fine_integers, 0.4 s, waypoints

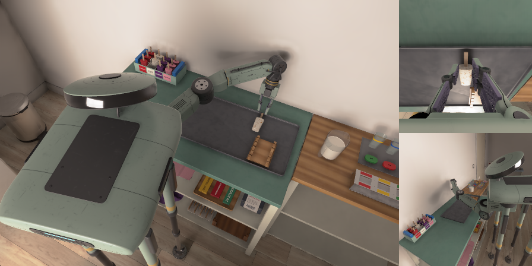R 656 -482 72, -22 4 -97, -22 -98 1, 28. Base. Camera -370 -362 1124, 60 12 -79, 22 -98 2
65617,-48191,7165,-30835,3417,3512,2804,0,0,0

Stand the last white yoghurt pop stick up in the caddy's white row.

65565,-48453,2994,-30776,3263,3550,1807,0,7,1
